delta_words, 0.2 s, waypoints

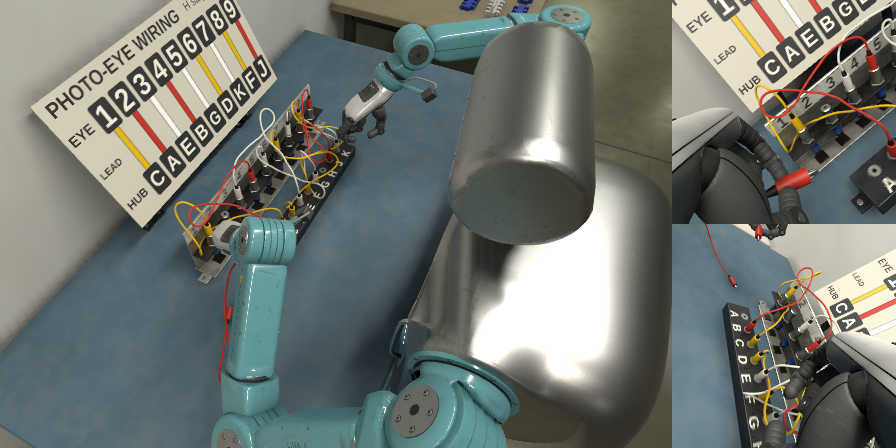R 53 716 762, -1 100 0, -94 -1 -34, 14, tips 18 27 107, 17 67 108, 6 44 74. L -167 728 469, 7 99 15, 85 2 -53, 2, tips 18 -35 106, 19 -57 107, 6 -45 62. Base. Camera 909, 0 80 60, 100 0 0

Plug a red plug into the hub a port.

Rt500500500i500499500m500500500 L right 1 up 1 away 11 tipnear 7 cw 12 tipleft 5 close 2t500494497i501507496m500500499 B500500500
